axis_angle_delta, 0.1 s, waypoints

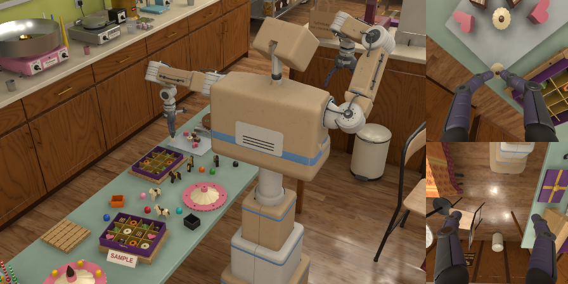R 386 -139 426, 0 0 -100, 0 100 0, 126, tips 0 -74 146, 0 74 147. L 196 645 64, 0 0 -100, -64 -77 0, 11, tips 0 13 146, 0 -14 146. Base. Camera -1415 -617 1298, 71 45 -54, 52 -85 -3

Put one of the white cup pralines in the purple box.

right position: 0.0 0.0 0.0; rotation: 0.70 -0.71 -0.05 0.1
left position: -2.1 -0.6 4.5; rotation: 0.44 0.45 -0.78 0.5; gripper: 0.0; thumb: 0.0 -0.5 -0.2; index: 0.0 0.8 -0.3
base: 0.0 0.0 0.0
